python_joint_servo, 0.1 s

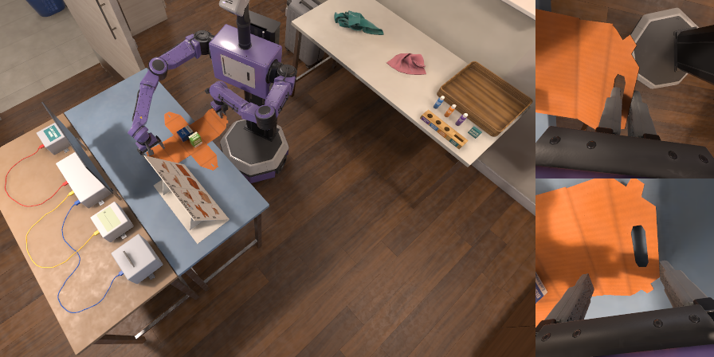R joints 96 22 62 48 87 94 -76, 646 -231 40, -8 3 -100, 93 -36 -8, 94. L joints 97 14 77 124 65 87 -26, 268 -42 53, -2 -6 -100, -93 36 0, 15. Torso joints 691. Base. Camera 1169 717 1574, -39 -20 -90, -48 88 1
right.servo_j([1.678, 0.383, 1.079, 0.831, 1.521, 1.645, -1.334])
right.gripper.move(0.094)
left.servo_j([1.701, 0.237, 1.346, 2.172, 1.127, 1.518, -0.460])
left.gripper.move(0.015)
torso.move(0.691)
base.move(0.000, 0.000, 0.000)

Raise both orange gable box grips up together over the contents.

right.servo_j([1.678, 0.381, 1.077, 0.826, 1.523, 1.653, -1.340])
left.servo_j([1.702, 0.236, 1.348, 2.172, 1.125, 1.516, -0.459])
left.gripper.move(0.014)
